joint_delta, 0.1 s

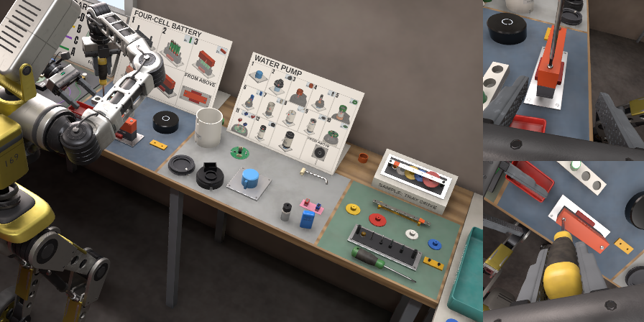R joints 105 3 -88 76 -76 96 20, 434 55 242, 0 0 -100, 81 -59 0, 29. L joints 21 48 -25 108 -75 67 -60, 406 121 113, 7 -89 -45, -100 -8 0, 80. Torso joints 383. Base. Camera -790 -1109 1381, 67 33 -67, 53 -84 11

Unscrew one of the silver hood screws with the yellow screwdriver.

R526498467499532478790471 L501501501501500500502500 T499 B500500500
